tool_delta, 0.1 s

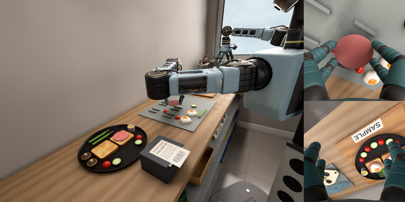R 535 200 1097, 0 100 0, -94 0 -35, 112, tips 19 -66 131, 19 66 131, -19 66 131, -19 -66 131. L 104 347 780, 0 100 1, 99 1 -13, 60, tips 19 37 131, 19 -39 131, -19 -39 131, -19 38 131. Base. Camera 418, -3 39 92, 100 8 0

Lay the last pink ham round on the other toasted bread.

R500501500500500500500 L453461494500499500485t500497500i500504500m500505500r500496500 B500500500
